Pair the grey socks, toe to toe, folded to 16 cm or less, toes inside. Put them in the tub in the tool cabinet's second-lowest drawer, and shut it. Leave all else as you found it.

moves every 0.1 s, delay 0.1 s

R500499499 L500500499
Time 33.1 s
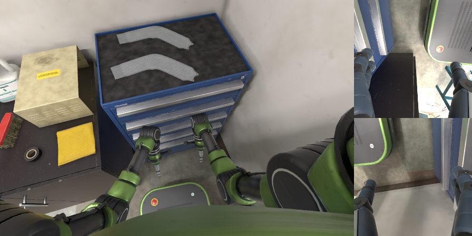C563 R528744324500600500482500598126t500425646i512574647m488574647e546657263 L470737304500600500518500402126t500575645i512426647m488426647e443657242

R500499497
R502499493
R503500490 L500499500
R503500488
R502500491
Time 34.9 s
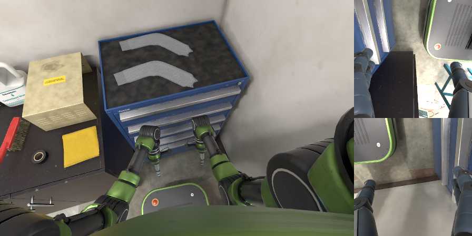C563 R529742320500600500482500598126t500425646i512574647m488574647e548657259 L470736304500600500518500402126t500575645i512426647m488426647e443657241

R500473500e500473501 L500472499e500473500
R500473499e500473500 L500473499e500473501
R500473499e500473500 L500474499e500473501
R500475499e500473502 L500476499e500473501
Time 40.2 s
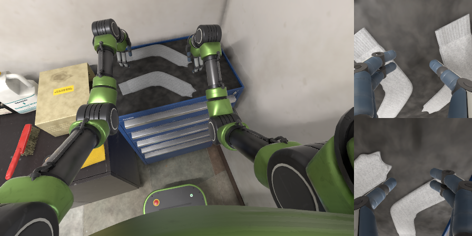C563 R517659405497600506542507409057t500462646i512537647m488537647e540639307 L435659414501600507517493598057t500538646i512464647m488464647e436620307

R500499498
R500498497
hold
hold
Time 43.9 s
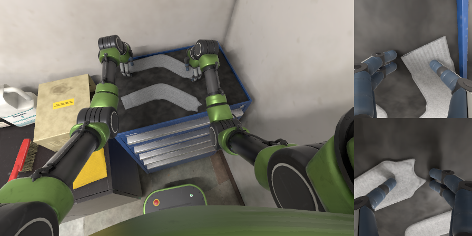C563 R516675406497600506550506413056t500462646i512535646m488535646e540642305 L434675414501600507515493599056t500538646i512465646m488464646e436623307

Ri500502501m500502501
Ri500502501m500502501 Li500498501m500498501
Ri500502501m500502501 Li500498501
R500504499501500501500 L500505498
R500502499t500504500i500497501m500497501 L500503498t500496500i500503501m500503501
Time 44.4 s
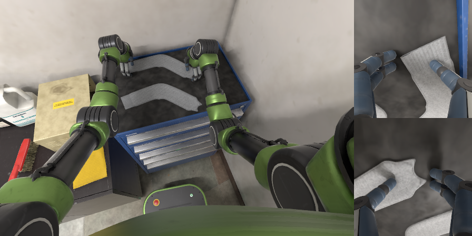C563 R516675406498600505550505413057t500462646i512536646m488536646e540642305 L434675414501600506515494599057t500538646i512464646m488463646e436622307

R500502500t500505500i500495501m500496501 L501502499t500495500i500504501m500504501
R499502501t500505500i500495500m500495500 L501502500t500495500i500505501m500505501
R498502502t500505500i500495500m500495500 L501503502t500495500i500505500m500505500
R498503503t500505500i500495500m500495500 L501503503t500495500i500505500m500505500
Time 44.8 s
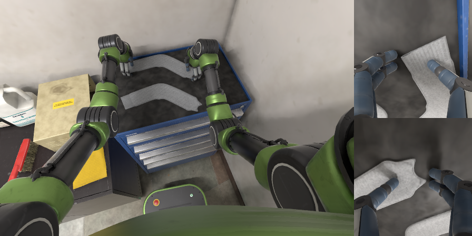C563 R516675406497600505550506413050t500467646i512534647m488534646e540642305 L434675414501600506515494599050t500533646i512466647m488466647e436622307

R498502503t500505500i500495500m500495500 L501503504t500495500i500505500m500505500
R497502503t500505500i500495500m500495500 L501503504t500495500i500505500m500505500
R497503503t500506500i500495500m500495500 L501503504t500494500i500505500m500505500
R497503503t500506500i500495500m500495500 L501503503t500495500i500505500m500505500
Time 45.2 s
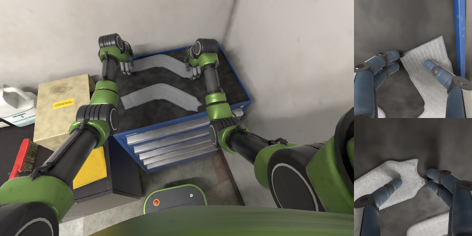C563 R516675407497600505550506413040t500473646i512531646m488530646e540641306 L434675415501600506515494599040t500527646i512469647m488469647e436621308

R498502503t500506500i500495500m500495500 L501503503t500495500i500505500m500505500
R497502503t500506500 L501503503t500494500i500505500m500505500
R497502503t500506500i500495500m500495500 L501503504t500495500i500505500m500505500
R497502503t500506500m500496500 L501503503t500494500i500505500m500505500
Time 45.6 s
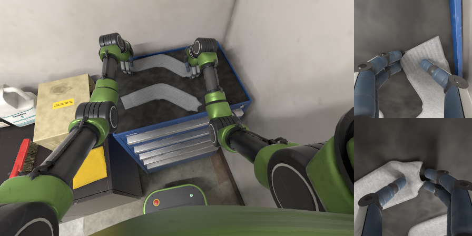C563 R515675408497600505550506413028t500481646i512527646m488525646e540640307 L434675416501600506515494599030t500520646i512473646m488473647e436619309

R497502503t500506499i500496500m500496500 L501503503t500494500i500505500m500505500
R497502503t500506499i500496500m500496500 L501503503t500494500i500505500m500505500
R497502503t500505500i500496500m500496500 L501503503t500494500m500505500
R498502503t500504500i500496500m500496500 L501503503t500494499i500504500m500504500
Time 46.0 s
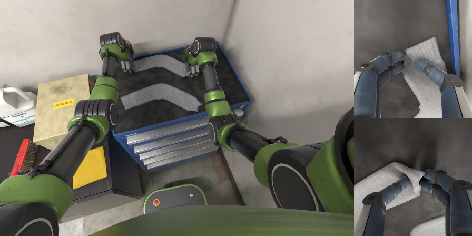C563 R514675409497600506550506413018t500488645i512524646m488520646e539640307 L434675418501600506515494599018t500513646i512478646m488479646e436618310

R498502503t500504500i500496500m500496500 L501503503t500494499i500504500m500504500
R498502502t500504500i500496500m500496500 L501502502t500495500i500504500m500504500
R498502502t500504500m500496500 L501502502t500496500i500504500m500504500
R498502502t500504500i500496500m500496500 L501502502t500496500i500504500m500504500
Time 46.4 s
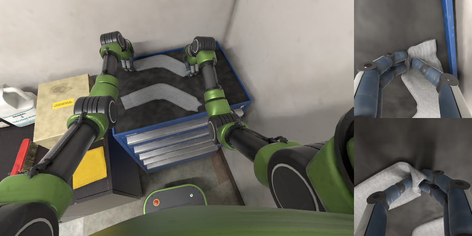C563 R514675410497600506550507414008t500493645i512520646m488516646e539639308 L435675419501600507515493599007t500506645i512482646m488483646e436616311

Rt500504500m500496500 Lt500496500i500504500m500504500
R499501499t500504500i500496500m500496500 Lt500497501i500504501m500504501
R499497498m500495500 L500497497i500504500m500504500
R499491496i500496500m500495500 L500491496i500505500m500505500
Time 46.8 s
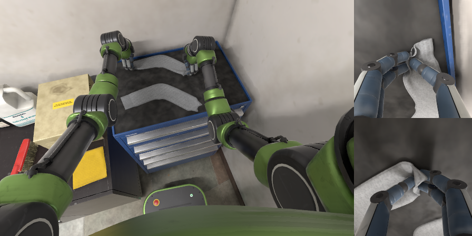C563 R513675411497600506550507414001t500497645i512516646m488514647e539639309 L435675420501600507515493599000t500503646i512485647m488486647e436614312

R498481495t500502500i500496501m500494500 L501481495i500506500m500506500
R498473494m500493500 L501472494m500506499
R498471494i500496500m500493499 L501471494i500507499m500507499
R499477494i500494500m500491499 L500477494i500508499m500508499
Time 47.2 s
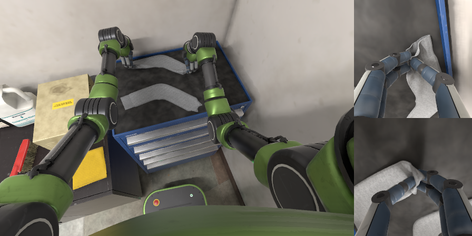C563 R513669409497600506550507414000t500496646i512513647m488511648e539639308 L435669418501600507515493599000t500504647i512489648m488489648e437617310

R500486496t500502499i500494500m500491498 L500486496i500508499
Ri500494500m500496498 Li500508498m500508498
Ri500493499 Lt500495498i500507498m500506498
Ri500493499 Lt500486493i500511495m500511495
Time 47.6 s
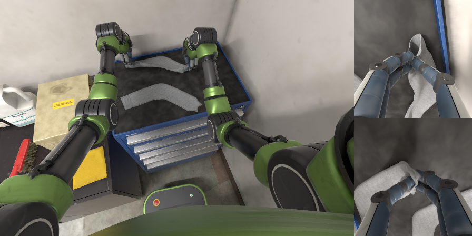C563 R513665408497600506550507414000t500495647i512508648m488510649e539638309 L435664417501600507515493599000t500506648i512492648m488493648e437617310

Rm500496498 Lt500478487i500517491m500517491
Rt500512494i500491496m500489496 Lt500472482i500522488m500522488
Rt500521488i500484491m500482492
Rt500527483i500479488m500478489 L500499498
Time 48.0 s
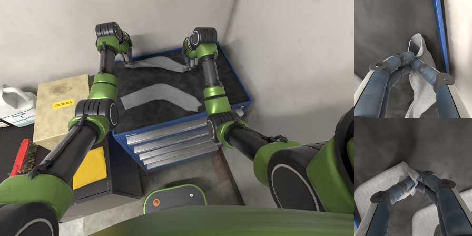C563 R513665408497600506550506413000t500495647i512507648m488508648e539638309 L435664417501600507515493599000t500505647i512493647m488493647e437617309

L500499497
hold
hold
hold
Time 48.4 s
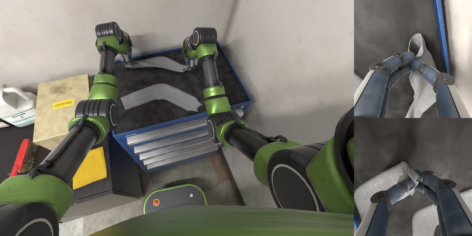C563 R513665408497600506550506414000t500495646i512506647m488508647e539638309 L435664417501600507515493599000t500504646i512493647m488493647e437618309

hold
R499494497 L500494497
R498489495 L500488496
R497478492 L500478493
R497470488500499500500 L500470490500501500500
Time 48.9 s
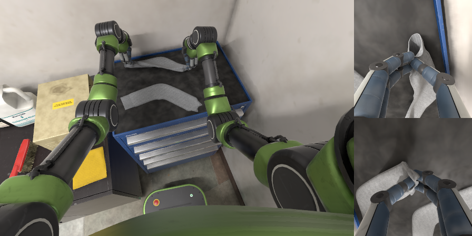C563 R512663407497600506550507414000t500495646i512506647m488508647e538638309 L435662416501600507515493599000t500504646i512493647m488493647e437618309

R496460485499498499500 L500460486499502500500
R495454482498496499500 L499453484499504500500
R495449482498493498500 L499449482497507501500
R497450481497491498500 L499450480496510501500
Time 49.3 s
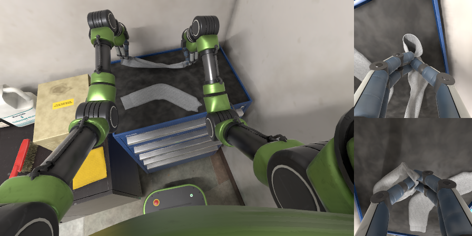C563 R511649403497600505552505415000t500495646i512506647m488508647e537637310 L435649412501600506518494598000t500504646i512493647m488493647e436619308

R502455482497490498500 L501455476496511501500
R507463484496491498500 L503462471496510501500
R514474487497493498500 L506474467497507501500
R517484490 L508484466497505500500
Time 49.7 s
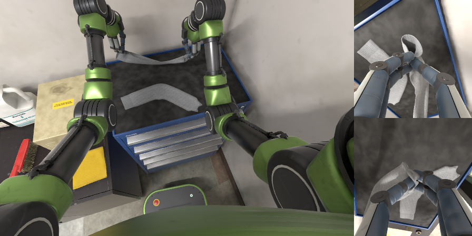C563 R512635397500600502561502421000t500495646i512506647m488508647e537633315 L435634404500600502529498596000t500504646i512493647m488493647e436618309

R517493493 L508494470498503500500
R514498496499499500500 L507498477
R508500498 L504500486
R504500499
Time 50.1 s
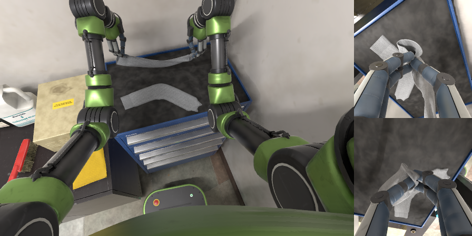C563 R517632395500600500564500423000t500495646i512506647m488508647e538632316 L438632395500600501533499594000t500504646i512493647m488493647e436623306

hold
L500500499
hold
hold
hold
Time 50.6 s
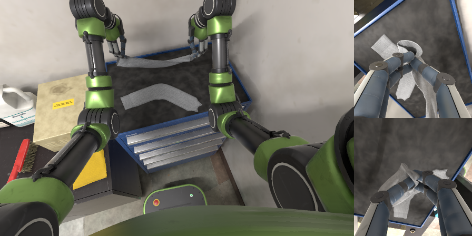C563 R518632395500600500564500423000t500495646i512506647m488508647e539632316 L438632394500600500533500594000t500504646i512493647m488493647e436624305

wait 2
R500504499 L500503499
R500509498 L500508498
R500517497 L500517497
R500523494 L500523494
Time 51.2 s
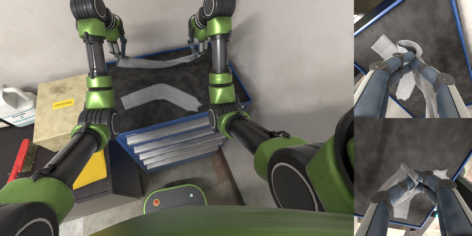C563 R518633395500600500564500423000t500495646i512506647m488508647e539633315 L438633394500600500533500594000t500504646i512493647m488493647e437624304

R500527487501500501500 L500528487502500499500
R501529479503500502500 L500529479503500499500
R501529471503500502500 L500530471504500499500
R501529466504500503500 L500529466504500499500
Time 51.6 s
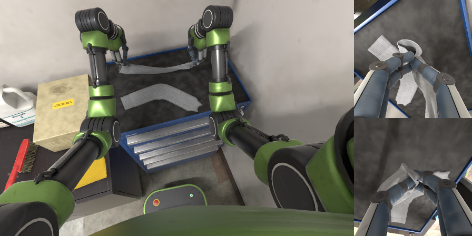C563 R518642392499600501564501423000t500495646i512506647m488508647e540638309 L438642391501600501533498594000t500504646i512493647m488493647e437630298

R500529464504500503500 L500529463504500499500
R501529463504500503500 L500529463504500498500
R501529463503500503500 L500530463504500498500
R501529463503500503500 L500530464504500498500
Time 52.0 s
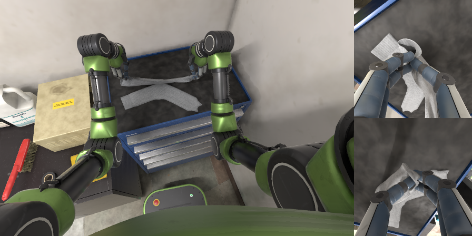C563 R518652381496600506564507423000t500495646i512506647m488508647e543648294 L438652379502600507533493594000t500504646i512493647m488493647e437642285

R501530463503500503500 L500530463504500498500
R501529463503500503500 L500529463504500499500
R501529463503500503500 L501529463504500499500
R500527465503500503500 L501527465504500499500
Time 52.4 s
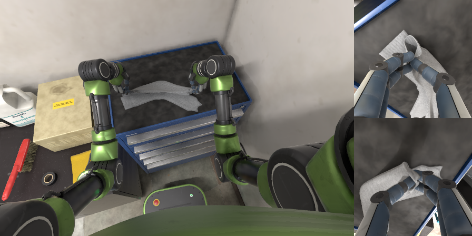C563 R518663368492599509563512423000t500495646i512506647m488508647e545654277 L438663367504599512532488594000t500504646i512493647m488493647e437650268

R500523471503500502500 L501523471503500499500
R501516479t500525484i500480489 L500516479503500499500t500474484m500521489
R501508488501500501500t500516490i500488493m500486493 L500508488t500483490i500513493m500513493
R500502495t500499497i500502498m500500498 Lt500501496i500499497m500499497
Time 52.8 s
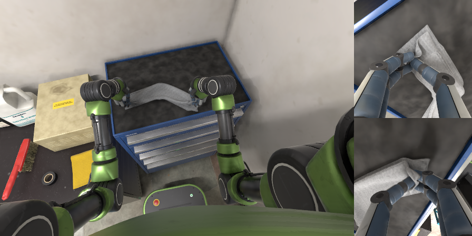C563 R518671359490599513563517424000t500495646i512506647m488508647e548657262 L438671358505599516532483593000t500504646i512494647m488493647e438655255

R500498499t500486499i500512499m500510499 L500498499t500513499i500489499m500489499
R500497499t500495500i500503500m500502500 L500497499t500505500i500499500m500499500
R501493495t500488501i500509501m500509501 L499493496t500511501i500492501m500492501
R503489491t500494501m500505501 L497489491500501500500
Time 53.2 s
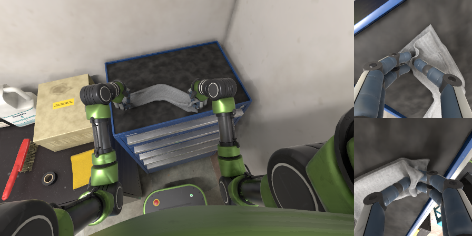C563 R518671357489599513563517424008t500487645i512513646m488513646e548657260 L438671356506598517532482593007t500512645i512488646m488488646e438655253

R505483486500499500500t500487500i500513500m500513500 L495483487500503500500t500514500i500487500m500487500
R506479484500496499500t500482500i500519500m500518500 L494479486500506500500t500518500i500481500m500481500
R505480488500490499500t500476500i500524500m500524500 L494480492499514501500t500519500i500480500m500480500
R503485496499484498500t500479500i500521500m500521500 L495485501498523501500t500513500
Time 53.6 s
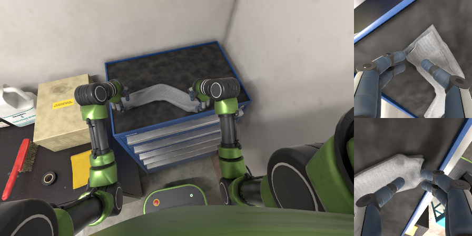C563 R519667354489599513564517425034t500474646i512525647m488525647e548657259 L437666353506598517535482592033t500526645i512476647m488476647e438655252

R502492503498479497500 L496491511498532502500
R501495508497476497500 L497495517498537502500
R500497509497475497500 L498496519498539502500
R500496509498475497500 L498496518498537501500
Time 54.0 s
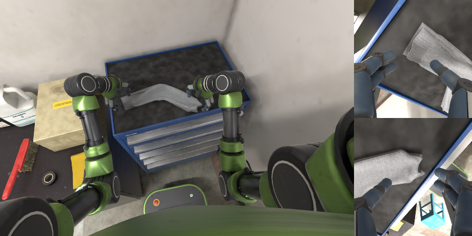C563 R520663354490599509579514440074t500453646i512545647m488545647e548657266 L436663356509599512563485576059t500539645i512463647m488463647e435653262

R500497506498479498500 L499496514498530501500
R500497504499485498500 L499497510499522501500
R500498502499492499500 L500498505499513500500
L500499501
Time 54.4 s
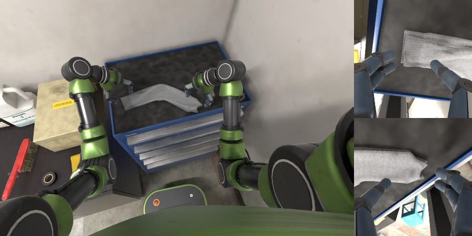C563 R520662356491600504592510462075t500453646i512545647m488545647e548655274 L435662361511599506587488547059t500539645i512462647m488463647e431648273

R500499499
hold
hold
hold
hold
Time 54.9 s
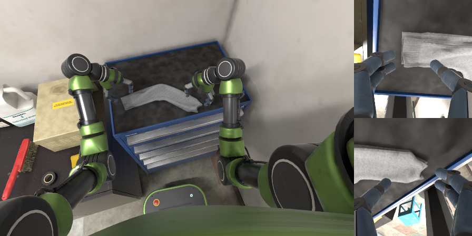C563 R520662357491600503593509465075t500453646i512545647m488545647e547654276 L435662361511599505590488543059t500539645i512462647m488463647e431647275

L500500500
hold
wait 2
R500505498500497500500t500498500i500503500m500503500 L501505498
R499511498500493500500 L501511498
